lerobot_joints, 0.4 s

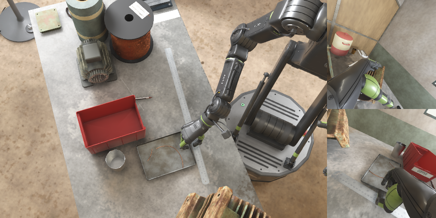R joints -15 22 -3 99 -11 -47 71, 409 -349 16, 27 14 -95, 71 -70 10, 7, tips 17 31 106, 18 63 108, 6 44 74, -10 40 66, -21 39 59. L joints 72 21 -58 141 20 -96 139, 407 -47 551, 40 -86 -31, -91 -41 -4, 96, tips 15 12 123, 21 -106 124, 4 -106 125, -13 -107 122, -28 -104 102. Torso joints 454. Camera 784 -346 1355, -33 -12 -94, -44 90 4
{"right_j1.pos": -14.8, "right_j2.pos": 22.1, "right_j3.pos": -3.2, "right_j4.pos": 99.3, "right_j5.pos": -11.2, "right_j6.pos": -46.6, "right_j7.pos": 70.7, "right_grip.pos": 7, "right_thumb_x.pos": 17.5, "right_thumb_y.pos": 31.2, "right_thumb_z.pos": 106.3, "right_index_x.pos": 17.7, "right_index_y.pos": 62.9, "right_index_z.pos": 108.0, "right_middle_x.pos": 6.4, "right_middle_y.pos": 43.5, "right_middle_z.pos": 74.0, "right_ring_x.pos": -10.0, "right_ring_y.pos": 39.9, "right_ring_z.pos": 65.7, "right_little_x.pos": -21.5, "right_little_y.pos": 39.2, "right_little_z.pos": 59.4, "left_j1.pos": 72.0, "left_j2.pos": 21.3, "left_j3.pos": -57.9, "left_j4.pos": 141.1, "left_j5.pos": 19.9, "left_j6.pos": -96.4, "left_j7.pos": 138.8, "left_grip.pos": 100, "left_thumb_x.pos": 15.0, "left_thumb_y.pos": 12.0, "left_thumb_z.pos": 123.1, "left_index_x.pos": 21.1, "left_index_y.pos": -105.6, "left_index_z.pos": 124.2, "left_middle_x.pos": 4.0, "left_middle_y.pos": -106.2, "left_middle_z.pos": 125.3, "left_ring_x.pos": -12.6, "left_ring_y.pos": -106.9, "left_ring_z.pos": 121.5, "left_little_x.pos": -28.1, "left_little_y.pos": -104.4, "left_little_z.pos": 102.2, "t1.pos": 454.3}

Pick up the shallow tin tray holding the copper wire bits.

{"right_j1.pos": -14.4, "right_j2.pos": 21.8, "right_j3.pos": -3.2, "right_j4.pos": 97.8, "right_j5.pos": -11.6, "right_j6.pos": -45.5, "right_j7.pos": 70.9, "right_grip.pos": 7, "right_thumb_x.pos": 17.5, "right_thumb_y.pos": 31.0, "right_thumb_z.pos": 106.3, "right_index_x.pos": 17.6, "right_index_y.pos": 63.1, "right_index_z.pos": 108.0, "right_middle_x.pos": 6.0, "right_middle_y.pos": 43.7, "right_middle_z.pos": 73.2, "right_ring_x.pos": -10.0, "right_ring_y.pos": 39.9, "right_ring_z.pos": 65.8, "right_little_x.pos": -21.3, "right_little_y.pos": 39.1, "right_little_z.pos": 59.5, "left_j1.pos": 72.0, "left_j2.pos": 21.3, "left_j3.pos": -57.9, "left_j4.pos": 141.0, "left_j5.pos": 19.9, "left_j6.pos": -96.4, "left_j7.pos": 138.8, "left_grip.pos": 100, "left_thumb_x.pos": 15.0, "left_thumb_y.pos": 11.9, "left_thumb_z.pos": 123.1, "left_index_x.pos": 21.1, "left_index_y.pos": -105.6, "left_index_z.pos": 124.2, "left_middle_x.pos": 4.0, "left_middle_y.pos": -106.2, "left_middle_z.pos": 125.3, "left_ring_x.pos": -12.6, "left_ring_y.pos": -106.9, "left_ring_z.pos": 121.5, "left_little_x.pos": -28.1, "left_little_y.pos": -104.4, "left_little_z.pos": 102.2, "t1.pos": 454.3}
